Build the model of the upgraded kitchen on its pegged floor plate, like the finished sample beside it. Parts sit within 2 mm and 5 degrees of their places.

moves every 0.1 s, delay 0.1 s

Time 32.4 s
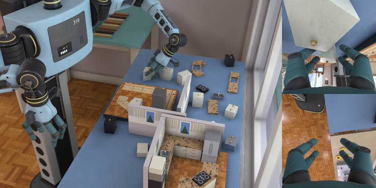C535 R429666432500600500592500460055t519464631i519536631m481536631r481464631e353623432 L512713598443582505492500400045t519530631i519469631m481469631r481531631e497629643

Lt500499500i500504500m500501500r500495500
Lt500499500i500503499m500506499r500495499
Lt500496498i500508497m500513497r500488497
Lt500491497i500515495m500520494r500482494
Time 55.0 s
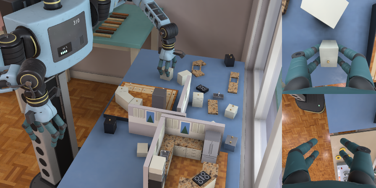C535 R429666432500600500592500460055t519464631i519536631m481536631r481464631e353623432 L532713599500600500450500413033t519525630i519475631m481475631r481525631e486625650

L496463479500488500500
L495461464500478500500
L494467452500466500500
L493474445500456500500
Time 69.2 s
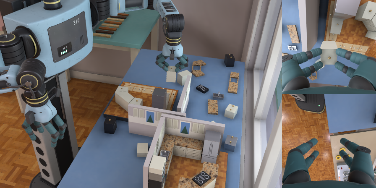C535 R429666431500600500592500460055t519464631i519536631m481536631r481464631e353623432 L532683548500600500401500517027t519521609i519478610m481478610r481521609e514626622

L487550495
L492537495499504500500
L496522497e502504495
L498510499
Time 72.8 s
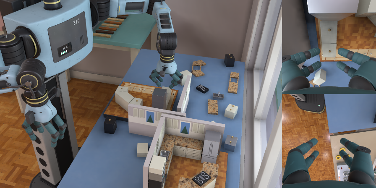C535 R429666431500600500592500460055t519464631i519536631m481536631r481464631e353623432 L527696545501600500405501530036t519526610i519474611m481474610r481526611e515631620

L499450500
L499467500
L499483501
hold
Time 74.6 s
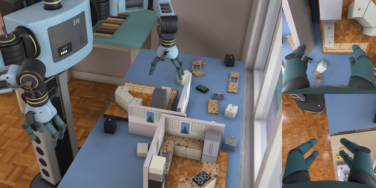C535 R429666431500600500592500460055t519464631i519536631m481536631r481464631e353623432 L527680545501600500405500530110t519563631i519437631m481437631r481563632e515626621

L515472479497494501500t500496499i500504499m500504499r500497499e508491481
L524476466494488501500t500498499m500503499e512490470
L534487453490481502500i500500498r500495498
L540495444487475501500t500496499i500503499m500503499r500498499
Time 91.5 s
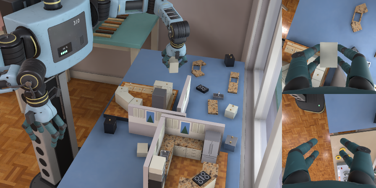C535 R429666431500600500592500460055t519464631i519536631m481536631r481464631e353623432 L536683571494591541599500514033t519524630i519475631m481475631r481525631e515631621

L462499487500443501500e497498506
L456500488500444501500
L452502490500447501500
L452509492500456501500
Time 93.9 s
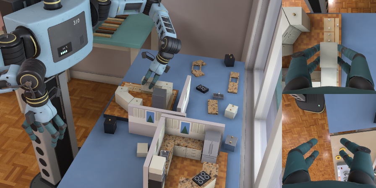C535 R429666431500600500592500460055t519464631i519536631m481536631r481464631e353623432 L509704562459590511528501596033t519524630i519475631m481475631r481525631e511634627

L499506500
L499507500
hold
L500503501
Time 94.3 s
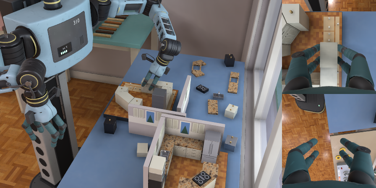C535 R429666431500600500592500460055t519464631i519536631m481536631r481464631e353623432 L509706562459590511528501596033t519524630i519475631m481475631r481525631e511635627

hold
hold
hold
Lt500486496i500524491m500524491r500476491
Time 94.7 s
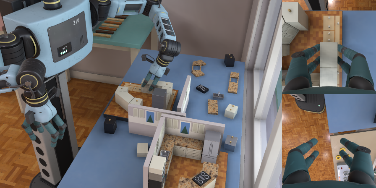C535 R429666431500600500592500460055t519464631i519536631m481536631r481464631e353623432 L509707562459590511528501596034t519525630i519474631m481475631r481525631e511635627

L499501500t500495499i500508498m500509498r500492498
Lt500501500i500499500m500499500r500501500
L499500501t500503500i500497500m500497500r500503500
L500499501t500505500i500495500m500495500r500505500
L499494501t500507500i500493500m500492500r500507500
L499481501m500494500
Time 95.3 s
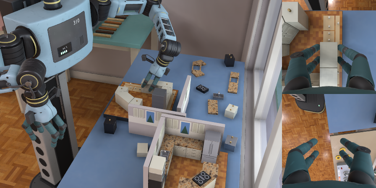C535 R429666431500600500592500460055t519464631i519536631m481536631r481464631e353623432 L509707562459590511528501596042t519529630i519471631m481471631r481529631e511635627

L499467499i500497500m500497500r500504500
L498455492500502499500
L495450481499506497500t500500501
L489455462497515492500e519489470
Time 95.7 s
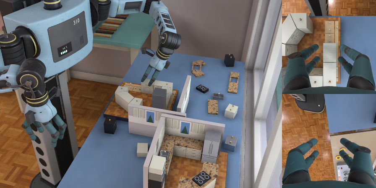C535 R429666432500600500592500460055t519464631i519536631m481536631r481464631e353623432 L509698561459591511528501596050t519533630i519467631m481467631r481533631e510633628

L482464445494526487500e526492452
L475473434489536482500
L469479432485544479500
L465483436480548479500
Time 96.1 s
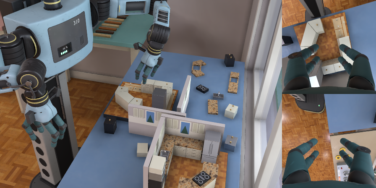C535 R429666431500600500592500460055t519464631i519536631m481536631r481464631e353623432 L503684543478597513557501582050t519533631i519467631m481467631r481533631e518630615

L463484441477550481500
L460485446474550485500
L457485448472549489500
L454488451472547493500e501503476
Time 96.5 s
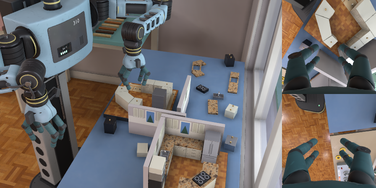C535 R428666431500600500592500460055t519464631i519536631m481536631r481464631e353623432 L491679522502600493593501537050t519533631i519467631m481467631r481533631e522629597

L453492455474542496500e500505478
L457506463479533499500
L464522471484524501500
L472540479489516502500
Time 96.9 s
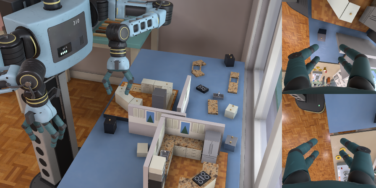C535 R428666431500600500592500460055t519464631i519536631m481536631r481464631e353623432 L476678506497594466600500492050t519533631i519467631m481467631r481533631e522631588

L477551485493510501500
L484550491496506501500
L490541496
L495526499
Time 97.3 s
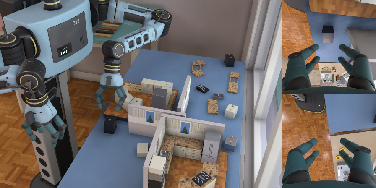C535 R429666431500600500592500460055t519464631i519536631m481536631r481464631e353623432 L469693501492591460598500480050t519533631i519467631m481467631r481533631e521640583

L498513501
L500504501499500500500
L500501502
hold
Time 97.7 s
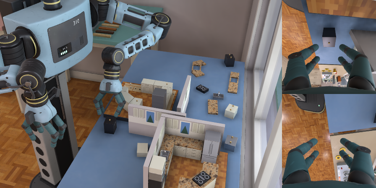C535 R429666431500600500592500460055t519464631i519536631m481536631r481464631e353623432 L468698500491591459598500479050t519533631i519467631m481467631r481533631e520644583

hold
hold
L500510501e499501499
L500520501
L500528501
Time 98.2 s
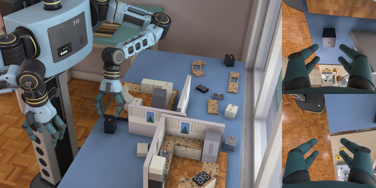C535 R429666431500600500592500460055t519464631i519536631m481536631r481464631e353623432 L468699500491591459598500479050t519533631i519467631m481467631r481533631e520644584

L500530502
L500527502
L500523502
L500514501
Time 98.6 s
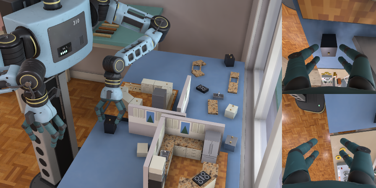C535 R429666431500600500592500460055t519464631i519536631m481536631r481464631e353623432 L468707500491591459598500479050t519533631i519467631m481467631r481533631e518649584

hold
hold
hold
hold
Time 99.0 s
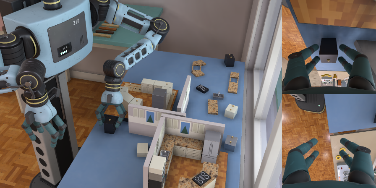C535 R429666431500600500592500460055t519464631i519536631m481536631r481464631e353623432 L469712500491591459598500479050t519533631i519467631m481467631r481533631e517650584

Lt500488500i500512500m500512500r500488500
hold
Lt500488500i500512500m500512500r500488500
Lt500496498i500506498m500506498r500495498
Lt500488495i500519493m500519493r500483494
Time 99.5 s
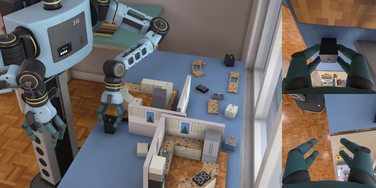C535 R429666431500600500592500460055t519464631i519536631m481536631r481464631e353623432 L469712500491591459598500479036t519525632i519473632m481473632r481526631e517650584

Lt500481492i500531487m500530487r500472488
Lt500479492i500532486m500531486r500470487
Li500531487
hold
Lt500480493
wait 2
L501485502
L502469501e506483499
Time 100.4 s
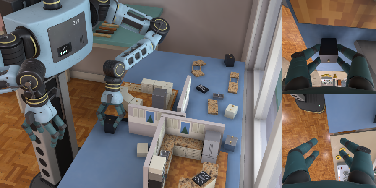C535 R429666431500600500592500460055t519464631i519536631m481536631r481464631e353623432 L469712500491591459598500479033t519524630i519474631m481475631r481525630e517650584

L505449501e509473500
L508435500500501500500e510466501
L511426500500502500500e509462502
L514423500500503500500e508461504
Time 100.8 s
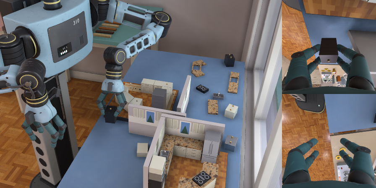C535 R429666431500600500592500460055t519464631i519536631m481536631r481464631e353623432 L471695500491591459598500479033t519524630i519474631m481475631r481525630e520643585

L519427500500504500500e506464507
L527436499500506500500e504470511
L540453499500510500500e503480520
L553469501500515500500
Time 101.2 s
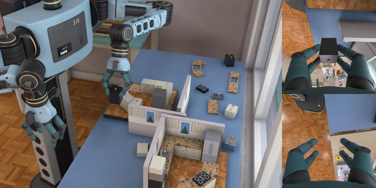C535 R428666431500600500592500460055t519464631i519536631m481536631r481464631e353623432 L478672500489591460597500474033t519524630i519474631m481475631r481525630e522631587

L566484506500524500500
L573493513500532500500
L570498524499542500500
L561500536499550500500
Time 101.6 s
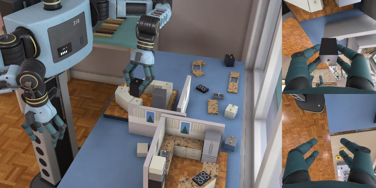C535 R429666431500600500592500460055t519464631i519536631m481536631r481464631e353623432 L500666502478591465585501447033t519524630i519474631m481475631r481525630e522629595

L543500548499555500500
L526501558499556500500
L506501567500553500500
L491504573500549500500
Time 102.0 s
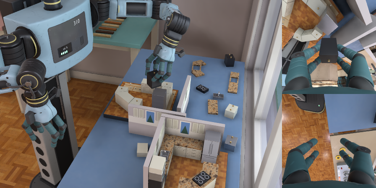C535 R429666431500600500592500460055t519464631i519536631m481536631r481464631e353623432 L514666518461591484539500408033t519524630i519474631m481475631r481525630e522631600

L480512572501541500500
L474522568501533500500
L469532563501525500500
L466539561501520500500
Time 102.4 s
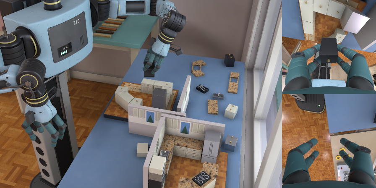C535 R429666431500600500592500460055t519464631i519536631m481536631r481464631e353623432 L509670539458591500498499400033t519524630i519474631m481475631r481525630e518632613

L465543557501516500500
L467545551501513500500
L475548541501509500500
L486549529501506500500
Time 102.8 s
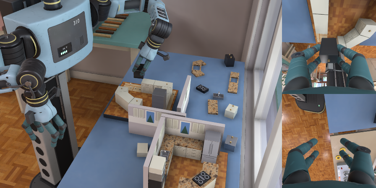C535 R429666432500600500592500460055t519464631i519536631m481536631r481464631e353623432 L497686560459591510476500403033t519524630i519474631m481475631r481525630e510633629

L495545517
L500537509
L501523504
hold
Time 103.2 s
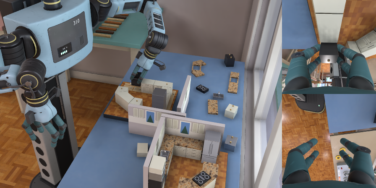C535 R429666431500600500592500460055t519464631i519536631m481536631r481464631e353623432 L495700566459590512472500404033t519524630i519474631m481475631r481525630e506635633

hold
hold
hold
hold
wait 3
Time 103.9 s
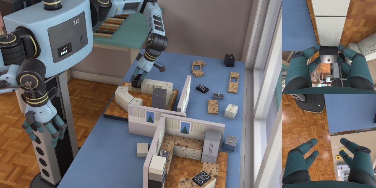C535 R429666431500600500592500460055t519464631i519536631m481536631r481464631e353623432 L495702566459590512472501404033t519524630i519474631m481475631r481525630e506636633

L501503499500501499500
L502506498499502499500
L502507498
L501507499
L500506500500501500500e502500498
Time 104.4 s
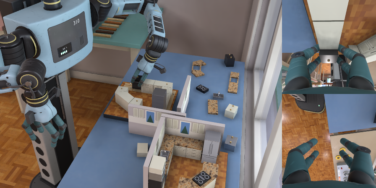C535 R429666431500600500592500460055t519464631i519536631m481536631r481464631e353623432 L496704565460591512471500404033t519524630i519474631m481475631r481525630e506636632

L499506501e502499497
L499506501
L499507501
L500506501
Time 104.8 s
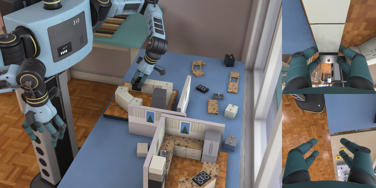C535 R429666431500600500592500460055t519464631i519536631m481536631r481464631e353623432 L496706566460591513470500405033t519524630i519474631m481475631r481525630e507636632

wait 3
L500501500t500486496i500524491m500524492r500477492
Lt500495499i500509498m500508498r500492498
Lt500501500i500499500m500499500r500501500
Lt500503500i500497500m500497500r500503500
